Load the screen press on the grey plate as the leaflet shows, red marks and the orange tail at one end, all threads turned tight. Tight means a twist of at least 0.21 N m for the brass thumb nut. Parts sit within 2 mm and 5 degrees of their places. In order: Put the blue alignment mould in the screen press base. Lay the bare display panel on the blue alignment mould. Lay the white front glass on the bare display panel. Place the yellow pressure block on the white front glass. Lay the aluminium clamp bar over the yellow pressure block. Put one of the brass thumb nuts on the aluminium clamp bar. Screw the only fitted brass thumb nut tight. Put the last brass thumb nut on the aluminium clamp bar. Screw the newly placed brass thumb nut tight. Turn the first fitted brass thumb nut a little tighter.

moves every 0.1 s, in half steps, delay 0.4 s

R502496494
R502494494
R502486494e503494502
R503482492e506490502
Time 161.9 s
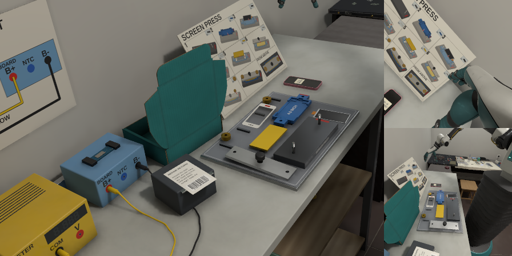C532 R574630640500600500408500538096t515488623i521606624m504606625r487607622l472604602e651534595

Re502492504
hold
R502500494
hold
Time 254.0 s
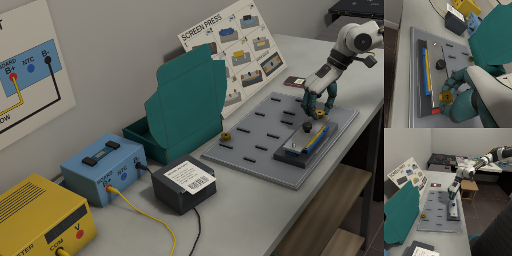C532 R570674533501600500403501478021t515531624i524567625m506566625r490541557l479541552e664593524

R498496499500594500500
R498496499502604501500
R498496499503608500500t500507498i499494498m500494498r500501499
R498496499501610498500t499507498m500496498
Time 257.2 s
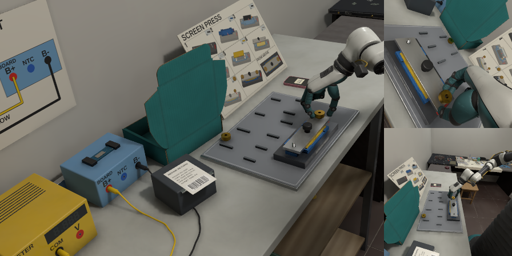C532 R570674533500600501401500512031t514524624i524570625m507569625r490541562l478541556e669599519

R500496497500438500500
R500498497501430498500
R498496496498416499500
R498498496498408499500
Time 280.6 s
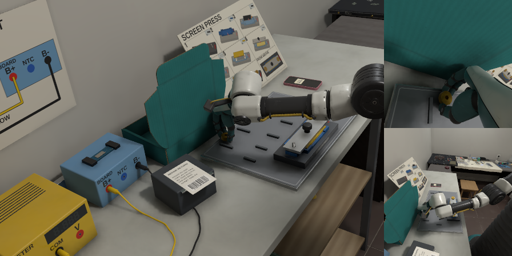C532 R502685532500600500455500589021t515529624i524566625m506565625r490540564l479539557e584627472

R522442484500472500500
R525426489500450500500r500501497l500501498
R528416493500430500500
R528428496500418500500
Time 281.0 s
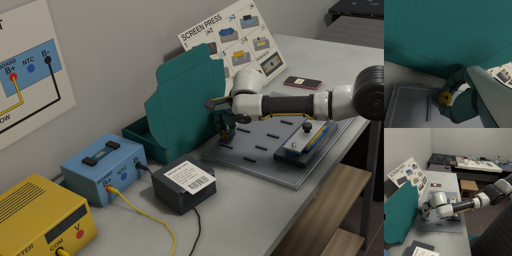C532 R503682531499600500455500589021t515529624i524565626m506564625r490540560l479540555e587630471

R527456497501410498500r499501499l500501498
R532480496501406498500
R541488495500404500500
R549488494499414502500r500502499
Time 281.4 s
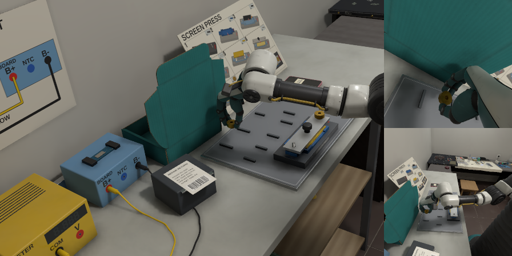C532 R508668529499600500426499567021t515529624i524565626m506564625r491541557l479541552e597634476

R546488494499432502500
R536492494497456500500
R518494496498478499500
hold
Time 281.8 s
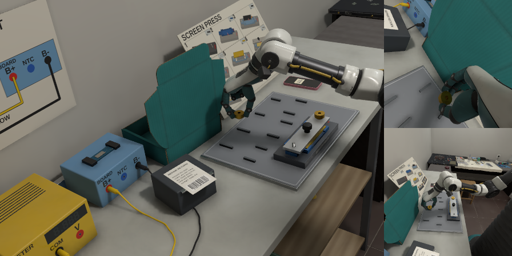C532 R513665528500600501402500518021t515529624i524565626m506564625r490542556l478541551e605633487

hold
hold
hold
hold
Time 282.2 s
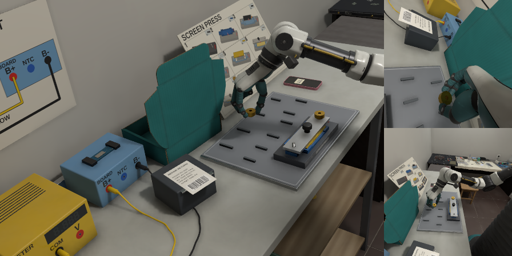C532 R520664528499600500401499483021t515529624i524565626m506564625r490543556l478542551e612631496

B500503498
B499513492
B498527483
B498541475
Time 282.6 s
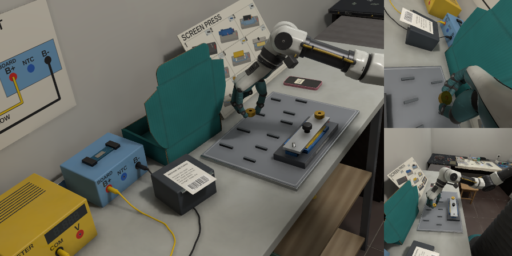C532 R520664528500600500401500483021t515529624i524565626m506564625r490543556l478542551e612631496

B498551469
B498557466
B498556466
B498552468
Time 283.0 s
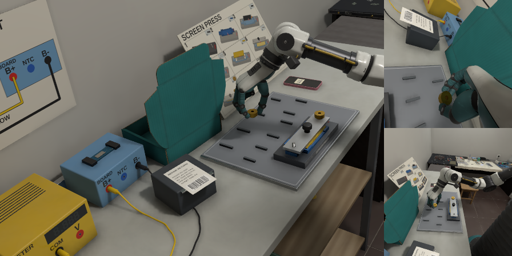C532 R522664527500600500401500485021t515529624i524565626m506564625r490543556l478542551e613631491

B499544472
B499533479
B499519488
hold
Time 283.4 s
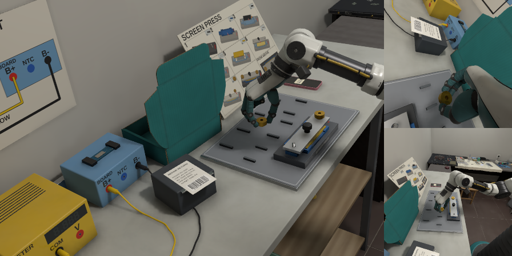C532 R527663510500600501400500496021t515529624i524565626m506564625r490543556l478542551e614631465

hold
hold
hold
hold
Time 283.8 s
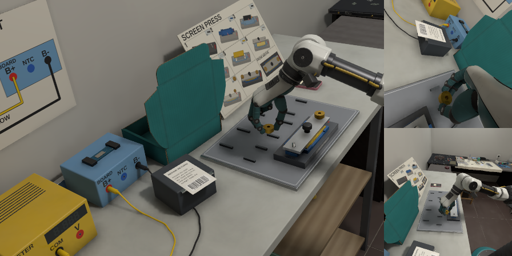C532 R530663504500600501400500501021t515529624i524565626m506564625r490543556l478542551e615631457

hold
hold
hold
hold
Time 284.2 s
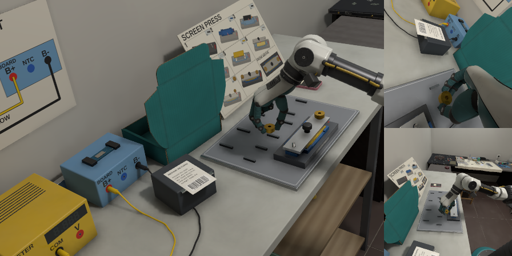C532 R530664505500600500400500501021t515529624i524565626m506564625r490543556l478542551e614631457

hold
hold
R508496493500482500500
R516496492500462500500
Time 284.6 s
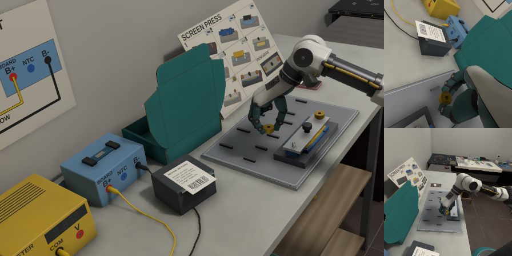C532 R530664504500600500400500501021t515529624i524565626m506564625r490543556l478542551e614631457

R528498493500436500500
R534498490500420500500
R537498490500408500500
R538498488500406500500
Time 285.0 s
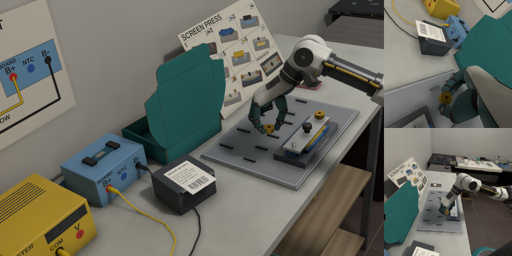C532 R531664504500600500400500494021t515529624i524565626m506564625r490543556l478542551e615630459

R538498488500406500500
R537498487500408500500
R531496488498422499500
R524496490500442497500
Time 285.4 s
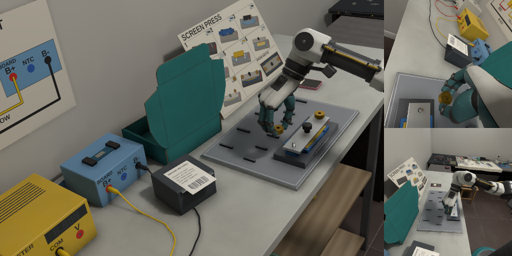C532 R536664503500600500414500450021t515529624i524565626m506564625r490543556l478542551e614625465

R515496493501468498500
hold
hold
hold
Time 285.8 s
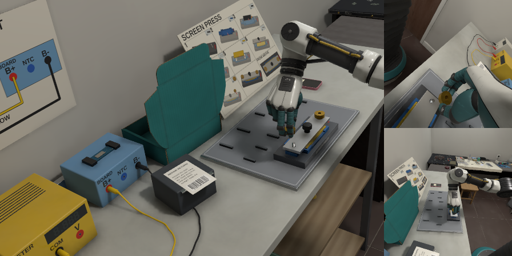C532 R543665501499600500457500410021t515529624i524565626m506564625r490543556l478542551e604620467

hold
R500506497t501518495i498490497m500493498
R500518497498500499500t501519494i498489496m500492497
R501524496t501520494i498488497m500491497
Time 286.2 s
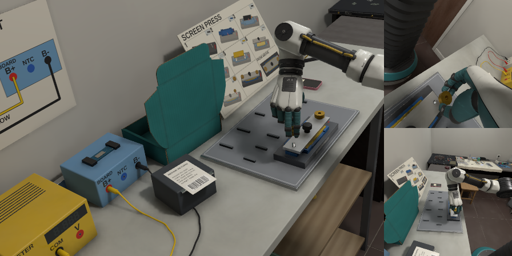C532 R545665501500600500470500404021t515529624i524565626m506564625r490543556l478542551e602619467

R501522498
R502518497
R500512497
R502508497
R501504498
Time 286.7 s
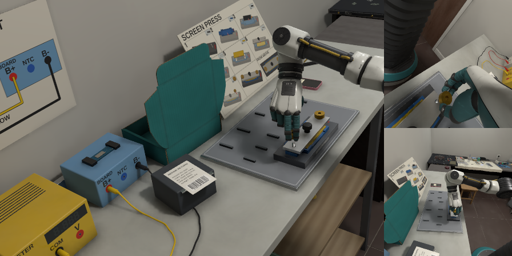C532 R545668501500600499470499404020t514529624i524565625m507564625r490543556l478542551e600619466

hold
R500498497
hold
R499498494t503520494
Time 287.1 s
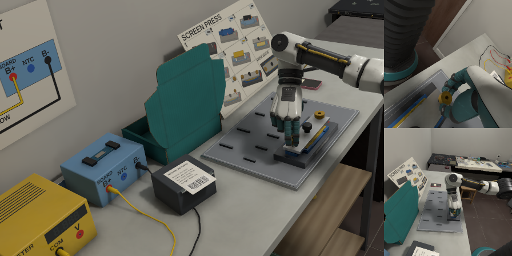C532 R545672501500600499470499405020t514529624i524564626m507564626r490543556l478542551e599619466

R502496494
R504498495
R502498497
R501500498
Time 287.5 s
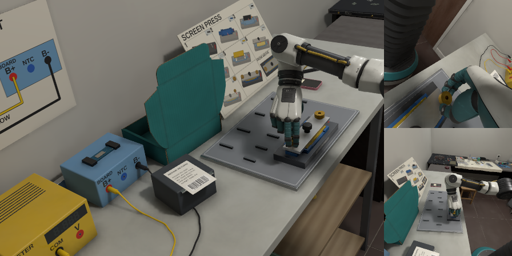C532 R545672501500600499470499404020t514529624i524564626m507564626r490543556l478542551e599619466

R500500497
R500500497
R501498496
hold
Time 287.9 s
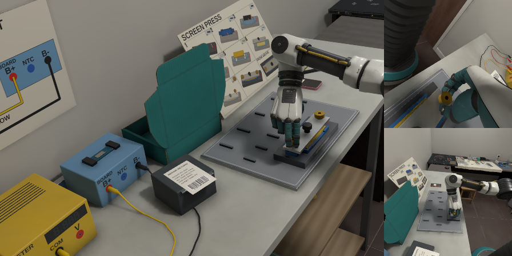C532 R545673501500600499470499404020t514529624i524564626m507564625r490543556l478542551e599619465

hold
R501498498503542500500t504520494m499493497
R501498498503586500500t504518495i499490497
R503498500502612501500t503517495i499491497m500494498
R503498500499616502500t502516495
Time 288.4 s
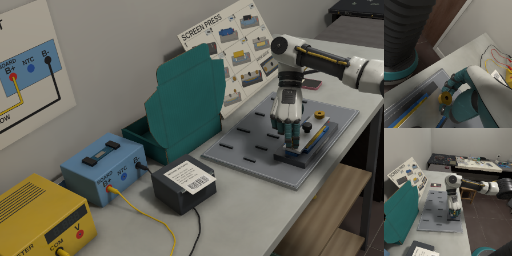C532 R545673501500600499470499404020t514529624i523564626m507564625r490543556l478542551e599619465

R501498498499614502500
R502498497499610502500t503515496
R502498497502608501500
R502498497502606501500
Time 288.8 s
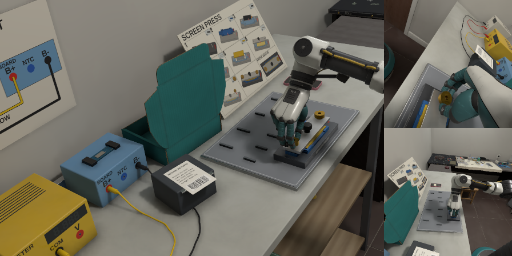C532 R545673501501600500419501442020t515529624i524564626m507564626r490543556l478542551e620627464

R502498497502610501500
R502498497502612501500
R501496498501612498500
R501498498501616498500
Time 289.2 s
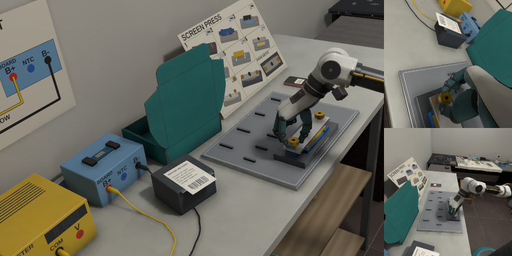C532 R545674501501600499401501512020t515529624i524564626m507564626r490543556l478542551e633634454

R500498497501618498500
R501496496502618497500
R501498496502618497500
R500498497501618498500
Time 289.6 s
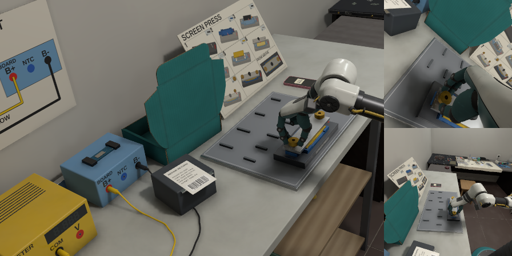C532 R545674501500600499429501571020t515529624i524565626m507564626r490543556l478542551e629640441

R500498497501618498500
R500498497500618497500
R501496498500598497500
R501496498501554498500
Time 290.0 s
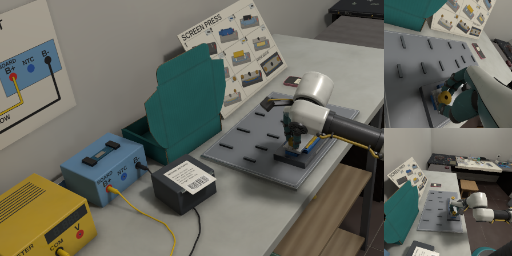C532 R545674501500600500501500600020t516529624i524565626m507564626r490543556l478542551e610642429

hold
R502496497500502500500
hold
hold
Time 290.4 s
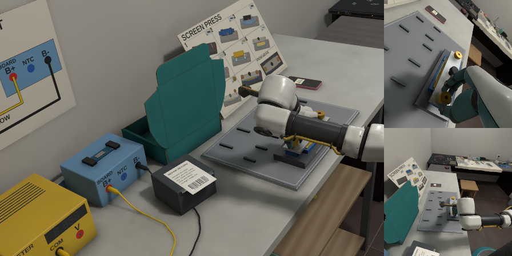C532 R545674501500600500567500574020t515529624i524564626m507564626r490543556l478542551e592635432

R500494497500490500500t501512497i498493498m499496498
R497494498500474500500t500505499i499497499m500499499
R498494496500440500500t500499500i500501500m500501500
R500494497500408500500t500497500i501502500m501503500
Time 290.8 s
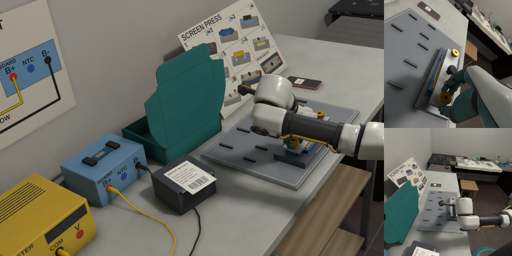C532 R545674501500600500569500572020t516529624i524564626m507563625r490543556l478542551e590634432

R501494498502388501500t500495500i500504500m500504500
R501496498502382501500t500495500i500504500m500505500r500499502l500499501
R502496497502382501500t500498500r500498506l500498505
R502496497500382500500i500501500r500498504l500499504
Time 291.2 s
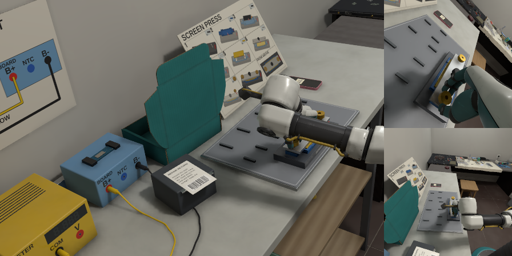C532 R545674501501600499547500588023t515528625i524566626m507565626r490543556l478542551e594636431

R501496498499384502500m500500499r500497504l501499506
R500498500499386502500r500498504
R501498498499388502500m500499500l501499504
R501498498499388502500l500500502
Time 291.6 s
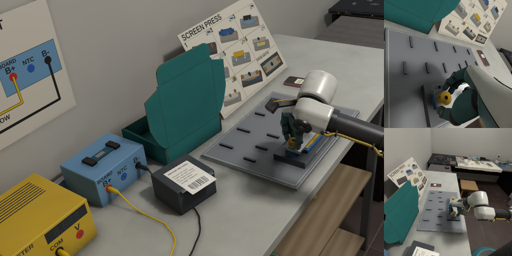C532 R545673501501600500470500595032t515523624i524571626m507570626r490541559l478540554e612642429

R501498498497388500500r500500502
R500496500497392500500r500501501
R500496500497394500500r500501501
R500496500497392500500r500501501
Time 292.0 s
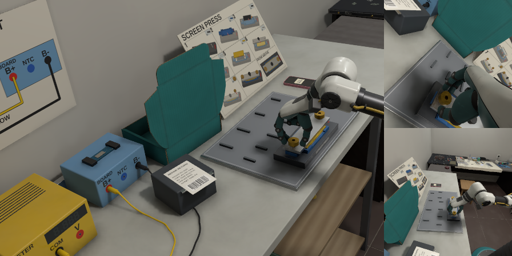C532 R545673501501600501412501547031t515524624i524571626m507570625r490539564l479539559e630640443

R499496502498392499500
R498496499498386499500
R498496496497402500500
R499494494497442500500
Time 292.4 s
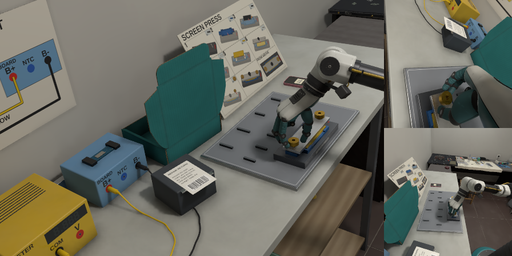C532 R545673501501600501403501475031t515524624i524570626m507570625r490540565l479539559e631631459

hold
hold
hold
Rt500505500i499493500m500495500
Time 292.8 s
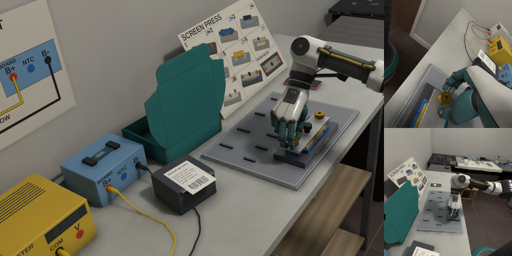C532 R545673501499600500442500419031t515524624i524570626m507570625r490540566l479539559e613624465

Rt500510500
Rt500505500i500493500m500494500
Rt500501499i500497499m500499499
Rt500506498i500495499m499497499r500500499
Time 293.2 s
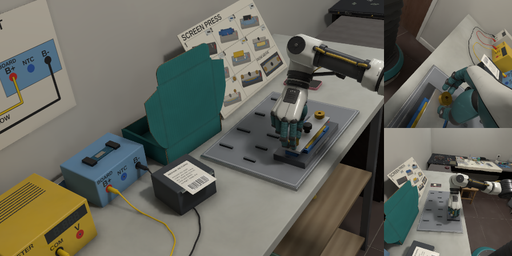C532 R545673501500600500444500417031t515524624i524570626m507569625r490540566l479539559e610623465

Rt500513497i499494498m499495498r500500497l500500497
R501496498500504500500t501516496i499492498m499493498l501500497
R501496498500540500500r500500497
R501496498500582500500t501516495i499491497m500493497r500500497l501501498
R504496498500608500500l501500498
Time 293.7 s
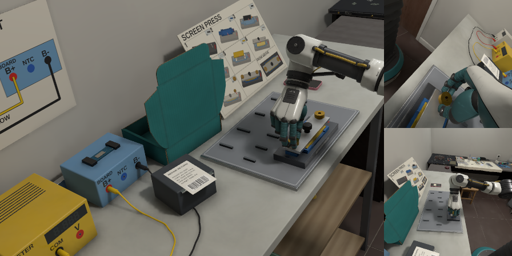C532 R545673501500600500444500417023t515527624i524564626m506565625r490540566l479539559e609623465

R502496497502612501500t501515496r500500497l500500498
R501496496502610501500m500492497r500500497l500500498
R500496497502608501500
R500496497502608501500t503514496r500501497l500501498
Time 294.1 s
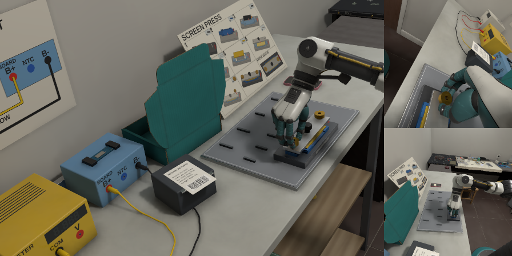C532 R545673501501600500419501441020t515529624i525564626m506565625r490540562l479540556e618626465

R501496498502610501500
R501496498501612498500
R501496498501616498500t503514496i497491498r499501499l500501499
R500496497501616498500
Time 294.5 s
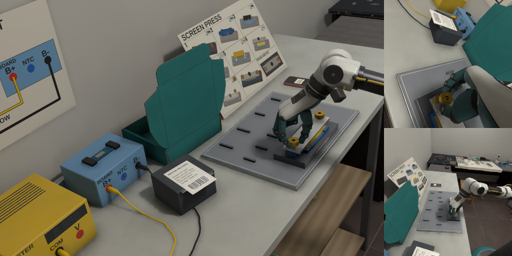C532 R545673501500600499402501521020t514529624i525563625m507566625r491540558l479540553e634635452

R500496497501616498500
R500496497502618497500i498490497r500502499
R500496497501616496500
R500496497500616497500t501512497i499491497m500493498
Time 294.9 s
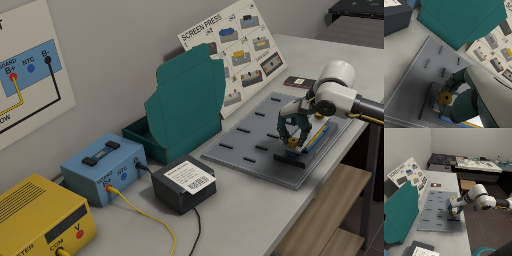C532 R545673501499600499444500583021t516529624i524564626m507565625r490542557l478541551e623642435

R500496497500618500500t501511497i499492497m500494498
R500496497501618498500
R500496497501616498500i498493498
R501496496501592498500t502513497i498492498m499493498
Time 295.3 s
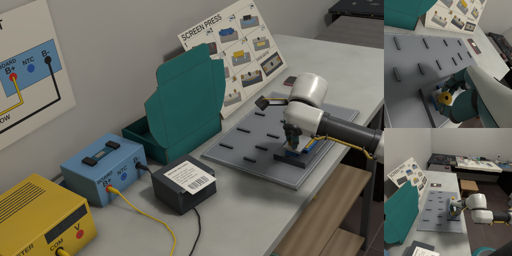C532 R545674501500600499511501599020t516529624i524564626m507565625r490543556l478542551e607642428

R501496496500550500500t502514496
Rt502513497
Rt502511498i498492498m500494498
Rt502512497m500493498
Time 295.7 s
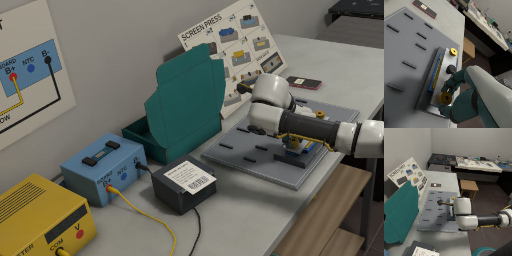C532 R545674501500600500579499562021t515529624i524564626m507565625r490543556l478542551e589633433

R501496496500496500500t501510497i499493498m500495498
R501496496500488500500t500504499i500497499m500498499
R501496496499474502500t499499500i500501500m500501500
R501496496499440502500t499497500i500503500m500504500
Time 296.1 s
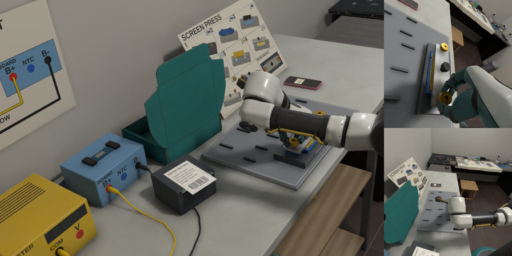C532 R545673501501600500586499550021t516529625i524564626m506565626r490543556l478542551e584629436

R502498497500408500500t499495500i500504500m500505500
R502498497500388500500i499505499m500505500r500498504l500499502
R503496500500384500500t499498500m500502500r500499503l500498505
R503496500502384501500i499501500r500498507l500499504
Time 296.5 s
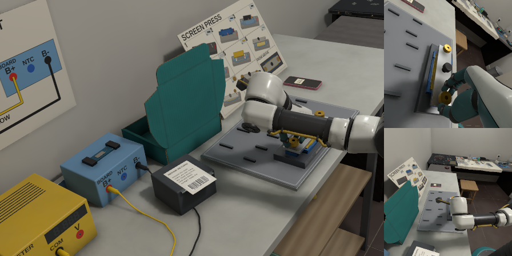C532 R545673501500600500580500560024t517527625i524566626m506566626r490543556l478542551e586630435

R503496500502384501500i500499500r500500504
R501496498502384501500m500499500r500500504l501500502
R501494498500384503500r500500502
R501496498500386503500r500500502l500500502
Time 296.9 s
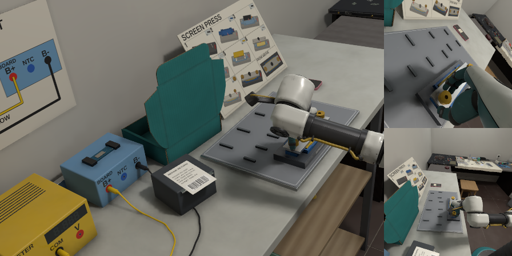C532 R545673501501600499518501598033t515523625i524571625m506571626r490542559l478540554e601639428

R501496498499386502500l500500502
R498496499499388502500r500499502
R498496499499390502500
R500496500499392502500l500499501
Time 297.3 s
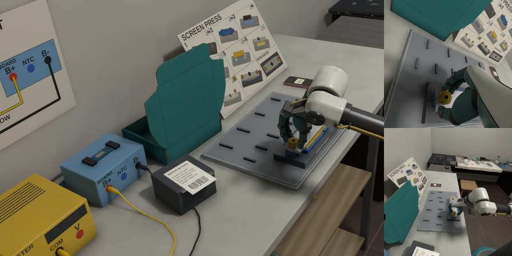C532 R545674501501600500443501582032t515523625i524570625m506570626r490541564l479540557e620643433

R500496500497392500500
R499494502497390500500
R497496500497388500500l501500500
R498496499497388500500
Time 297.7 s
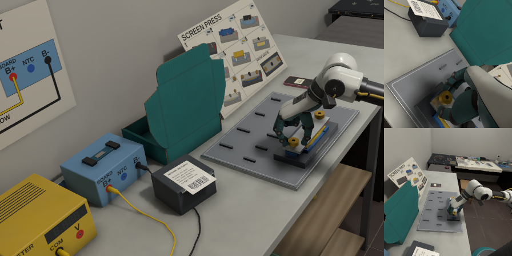C532 R545674501501600501402501520031t515523625i524570625m506570626r490540566l478540559e633636450

R497494498497388500500
R498492496497410500500
R499492494497452500500
hold
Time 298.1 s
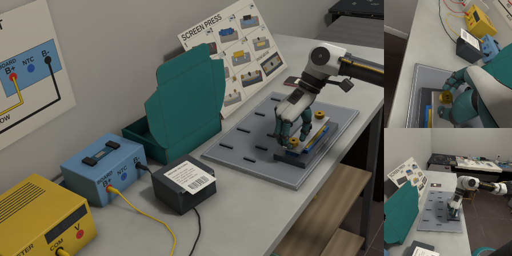C532 R546674501501600501415501448032t515523625i524570625m506570626r490540566l479539559e626628462

hold
hold
Rt500506500i500493500m500494500
Ri500489500
